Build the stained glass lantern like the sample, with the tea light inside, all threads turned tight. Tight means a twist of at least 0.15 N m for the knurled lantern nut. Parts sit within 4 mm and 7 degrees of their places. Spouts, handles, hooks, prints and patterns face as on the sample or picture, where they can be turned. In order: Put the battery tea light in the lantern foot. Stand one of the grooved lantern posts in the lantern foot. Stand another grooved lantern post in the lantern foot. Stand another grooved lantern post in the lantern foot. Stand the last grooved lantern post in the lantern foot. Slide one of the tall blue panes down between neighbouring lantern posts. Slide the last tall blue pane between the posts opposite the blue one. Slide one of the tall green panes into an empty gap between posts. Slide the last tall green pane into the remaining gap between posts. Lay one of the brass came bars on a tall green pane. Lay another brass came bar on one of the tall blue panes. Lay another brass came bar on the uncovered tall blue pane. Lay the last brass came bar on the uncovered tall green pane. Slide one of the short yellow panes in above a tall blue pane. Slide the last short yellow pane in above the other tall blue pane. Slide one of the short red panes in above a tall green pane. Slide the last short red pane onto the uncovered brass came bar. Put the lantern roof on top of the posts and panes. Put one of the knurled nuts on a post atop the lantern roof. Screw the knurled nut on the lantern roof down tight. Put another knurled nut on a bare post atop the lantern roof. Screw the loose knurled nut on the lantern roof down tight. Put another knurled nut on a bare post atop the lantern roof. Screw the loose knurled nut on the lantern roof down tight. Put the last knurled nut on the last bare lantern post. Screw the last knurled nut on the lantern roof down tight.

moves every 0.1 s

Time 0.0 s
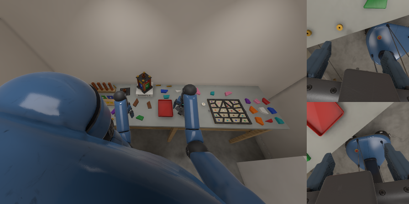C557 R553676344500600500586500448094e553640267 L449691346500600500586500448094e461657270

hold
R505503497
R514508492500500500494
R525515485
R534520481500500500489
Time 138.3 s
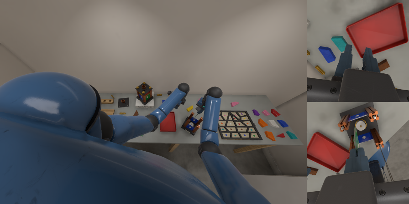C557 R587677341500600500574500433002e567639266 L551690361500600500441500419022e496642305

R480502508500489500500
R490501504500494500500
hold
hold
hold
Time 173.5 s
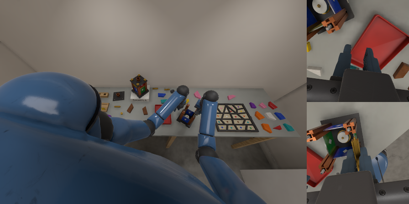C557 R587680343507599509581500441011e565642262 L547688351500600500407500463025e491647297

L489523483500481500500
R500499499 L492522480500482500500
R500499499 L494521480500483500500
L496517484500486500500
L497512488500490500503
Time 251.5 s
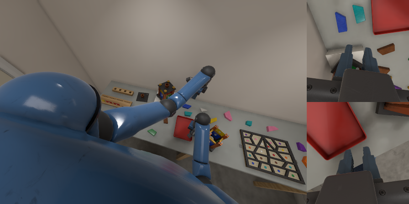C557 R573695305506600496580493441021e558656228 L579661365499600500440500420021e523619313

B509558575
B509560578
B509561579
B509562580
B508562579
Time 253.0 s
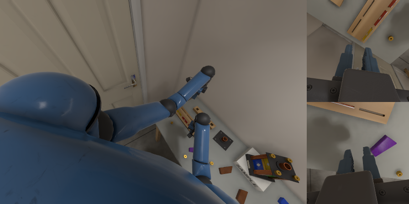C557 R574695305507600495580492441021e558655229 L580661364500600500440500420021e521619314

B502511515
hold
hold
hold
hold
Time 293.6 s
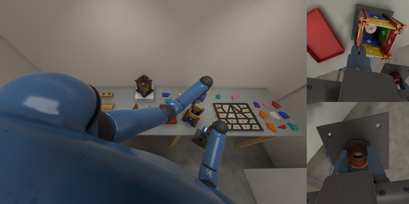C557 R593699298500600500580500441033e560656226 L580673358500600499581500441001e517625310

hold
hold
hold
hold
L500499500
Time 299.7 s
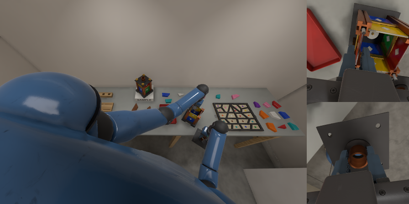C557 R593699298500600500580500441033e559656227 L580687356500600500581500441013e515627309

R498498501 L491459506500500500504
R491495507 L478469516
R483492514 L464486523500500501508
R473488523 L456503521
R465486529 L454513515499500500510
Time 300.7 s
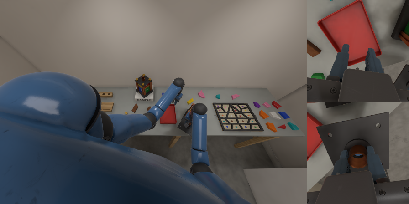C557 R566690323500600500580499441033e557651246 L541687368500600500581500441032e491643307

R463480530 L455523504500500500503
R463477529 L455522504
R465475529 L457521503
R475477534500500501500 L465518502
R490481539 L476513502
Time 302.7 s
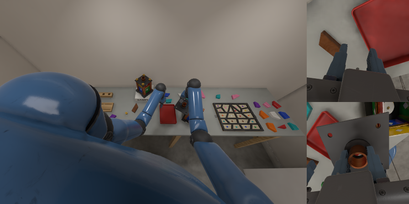C557 R564677356499600500580500441033e558631277 L515701371500600500581500441038e478650300

R543498491
R547498490
R545499490
R534502492
R522504495
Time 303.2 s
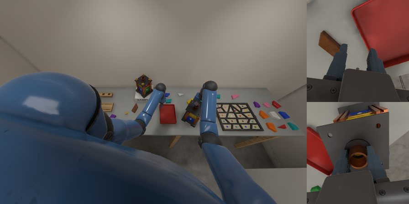C557 R587677351499600500580501441033e568632275 L514701371500600500581500441038e477650301

R510505498
R503505499
R499506499
R499507499
R499505500
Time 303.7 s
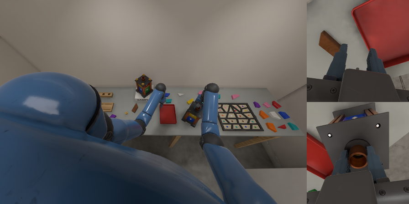C557 R590681351500600500580500441033e569632274 L514701371500600500581500441038e477650300

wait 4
R500499499
hold
hold
hold
R499500499
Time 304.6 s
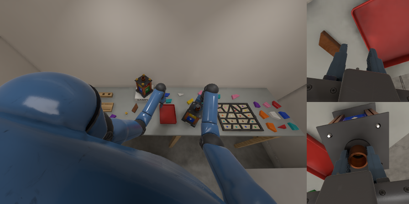C557 R589682351499600500580500441033e569632274 L514701371500600500581500441038e477650301

R499503499
R500504500
R500504500
hold
R500500500501500500500
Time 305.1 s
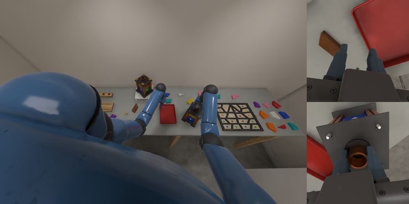C557 R589684351499600500580500441033e569633274 L514701371500600500581500441038e477650301

hold
hold
R500500499500500500511
hold
R500500500
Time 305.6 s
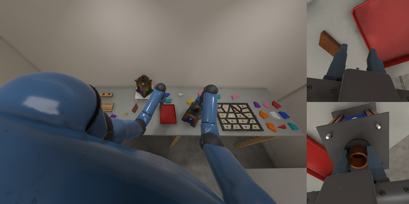C557 R589684350500600500580500441035e569633274 L514701371500600500581500441038e477650300

hold
hold
hold
hold
hold
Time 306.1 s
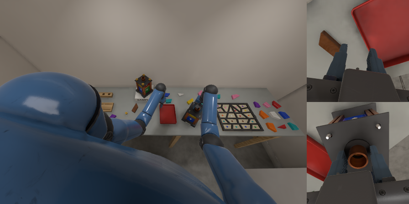C557 R589684351500600500580500441044e569633274 L514701371500600500581500441038e477650301

R499490499 L508504495500498500500
R497481497500500500497 L516510489500495500500
R488477490 L525515482500493500500
R480479483 L532518477500491500500
R479487482 L534519475501490500500
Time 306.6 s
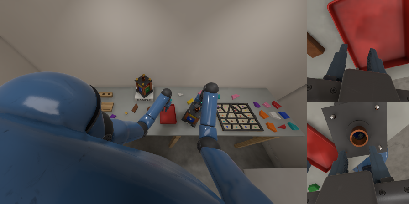C557 R583674346500600501580501441041e567636271 L527708362499600500587501451038e480650298

R482496485500500500497 L533519476501491500500
R490501491 L527516481500493499500
R497501497 L519511487500494499500
L510506494
hold
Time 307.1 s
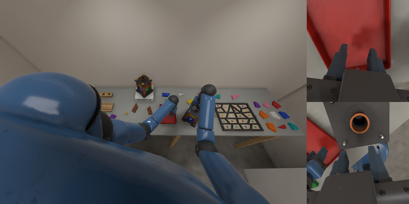C557 R580674342500600500580500441038e564639267 L538715355500600501592501461038e484650295

L500499500
hold
hold
hold
B499501502
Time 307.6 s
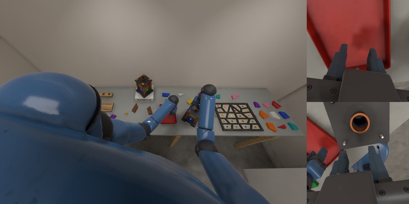C557 R580674343500600500580500441038e564639268 L538714355500600500592500461038e484650295

B495506508
B490512517
B484518525
B479523533
B474528540
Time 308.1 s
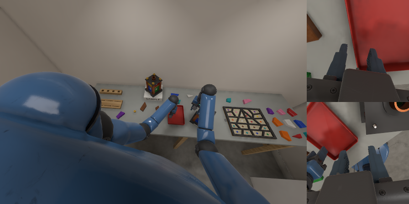C557 R579674342499600500580501441038e566639266 L537714354499600500592501461038e487650295

B471531546
B468534550
B466536553
B465537555
B465537555
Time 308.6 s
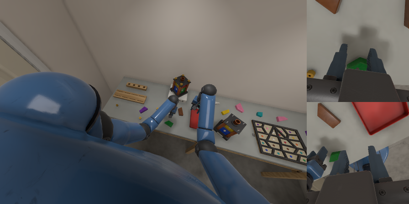C557 R580674342500600500580500441038e568639266 L537714354500600500592500461038e488650295

B465536554
B466535552
B469532549
B473529543
B478525537
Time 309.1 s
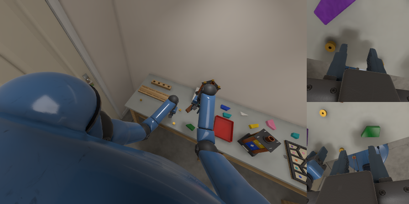C557 R580674343500600500580500441038e568639267 L538714355500600500592500461038e488650296

B482520529
B487515522
B492509513
hold
hold
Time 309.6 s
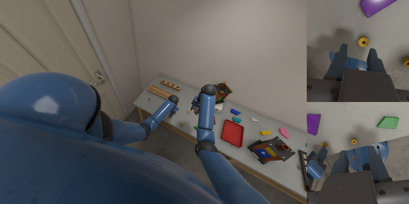C557 R580674343500600500580500441038e565639268 L538714355500600500592500461038e485650295

R503501500
hold
hold
hold
L500503500500496500500
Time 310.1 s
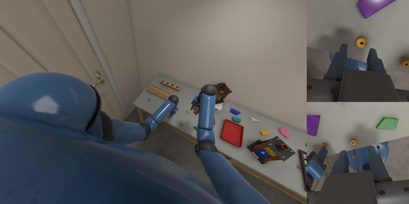C557 R580674343500600500580500441038e565639267 L538715355500600500592500461038e485650295

L502509500500492500500
L504516500500491500500
L504520501500492500500
L502520501500495500500
L499516500
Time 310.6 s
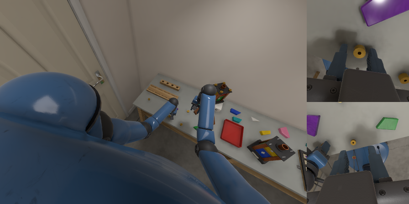C557 R580674343500600500580501441038e564639267 L539724355499600500597501474038e486649297

L499508499
hold
L500500500
hold
L500499500500500500461
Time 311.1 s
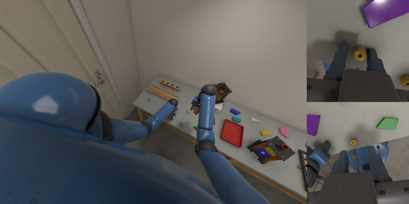C557 R580674343500600500580500441038e564639268 L539725355500600500596500474038e486649297

L500499500
hold
hold
hold
hold
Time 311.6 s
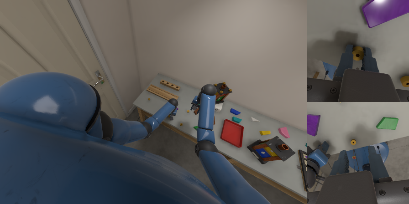C557 R580674343500600500580500441038e564639267 L539725355500600500596500474020e486649297

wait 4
L501499500
hold
hold
hold
R497508498500496500500 L500491500
R494517496500491500500 L500481500
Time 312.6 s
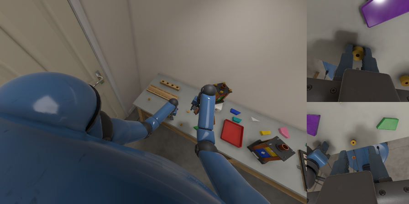C557 R579676342500600500582500443038e564639267 L539724355500600500596500474020e486649297

R490526494500486500500 L499470501
R488532493500482500500 L498462504
R487535493500481500500 L496461513
R487535493500481500500 L493464522
R487535493500481500500 L491469528
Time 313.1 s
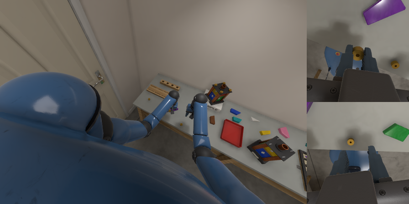C557 R573693339500600500596500472038e561644261 L537705361500600500596500474020e486648300

R487535493500481500500 L491474530
R487535493501481500500 L492480525
R488533493501482500500 L494485517
R490527493500485500500 L497492508
R493520495500489500500
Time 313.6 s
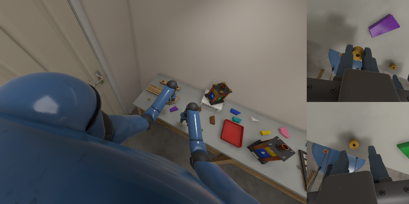C557 R566712335500600500600500506038e558647256 L534695372500600500597500474020e488644307

R496510498500494500500
hold
hold
R500500500
R500501499
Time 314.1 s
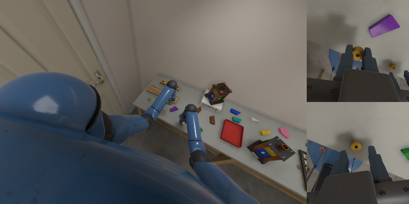C557 R565714335500600500599500511038e557647256 L534695372500600500597500474020e488644307

R499506499
R497513499
R497518499
R499520500
R500517500501500500500
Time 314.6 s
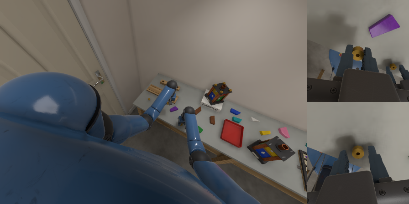C557 R564723335500600500599500511038e557646257 L534695372500600500597500474020e488644307

R500512500
R500506499
hold
hold
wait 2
R501500500
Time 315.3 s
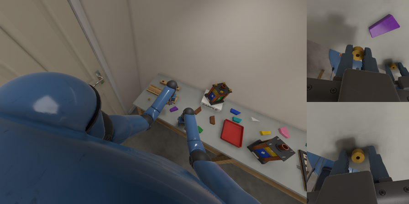C557 R564725334500600500599500511038e557646257 L534695372500600500597500474020e488644307

hold
hold
R500500500
hold
R500500500500500500462
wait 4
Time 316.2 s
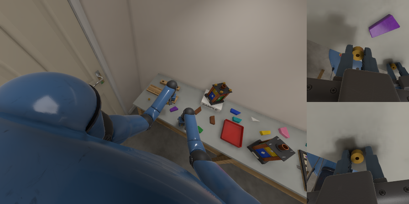C557 R565726335500600500599500511023e557646257 L534695372500600500597500474020e488644307

hold
hold
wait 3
R500489500
R500477499
R501466495
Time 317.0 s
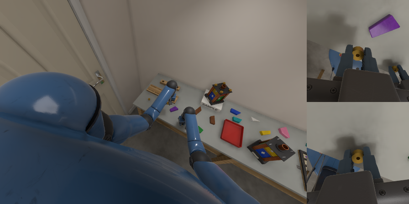C557 R565721334500600500599500511021e557647256 L534695372500600500597500474020e488644307

R502459490 L502498499500499500500
R504463478 L511495495500496500500
R507470466 L523491491500493500500
R509479457 L536487487500489500500
R510486454 L545483483500485500500
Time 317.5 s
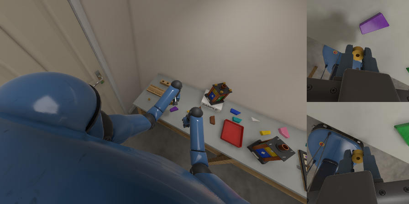C557 R568703320500600501599500511021e557653241 L544692368500600500599500484020e493642307

R510493453 L549482482500484500500
R509498454 L549482482500484499500
R507501462 L549482482500484499500
R505502474 L548482482500484500500
R502501487 L548482483500484500500
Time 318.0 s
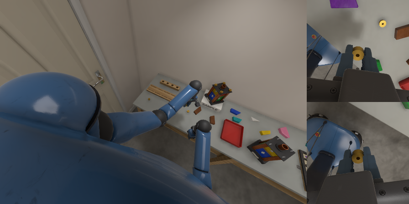C557 R572701299500600501599500511021e555657222 L571682358499600500599501515020e509633309

R501500496 L547483484500485499500
L539486487500487499500
L528490490500491500500
L514494494500495500500
L504497498
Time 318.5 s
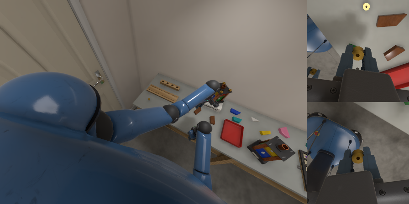C557 R572701298500600500599500511021e554657221 L589675352499600500593501536020e522621308

L499499500500500499500
hold
hold
B501499499
B503497497
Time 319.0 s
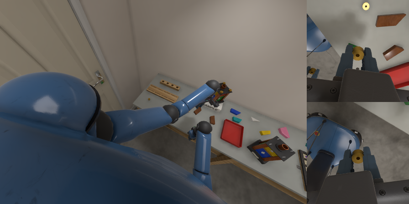C557 R572701298500600500599500511021e555657221 L589675352500600500593500536020e522621308

B506494492
B511490486
B515486479
B519483474
B523479469
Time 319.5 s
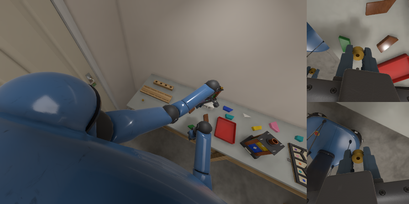C557 R572701298500600500599500511021e556657221 L589675352500600500593500536020e522621308

B526476465
B528474462
L501500499 B530472459
B531470456
B532469454
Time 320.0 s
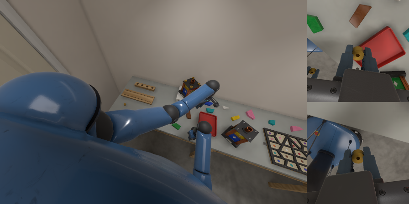C557 R572701298500600500599500511021e555657221 L589675352500600500593500536020e522621308

B533469454
B533469454
B532469455
B531470457
B529473460
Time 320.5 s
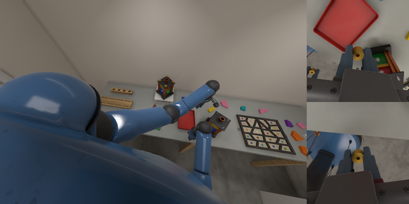C557 R572701298500600500599500511021e555657221 L589676352500600500593500536020e521621308

B527475463
B524478467
B521481471
B517484476
B514487482
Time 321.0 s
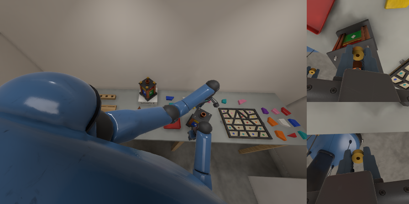C557 R572702298499600500599500511021e554657221 L588676352500600500593500536020e521621308

B509492488
B505496493
hold
hold
hold
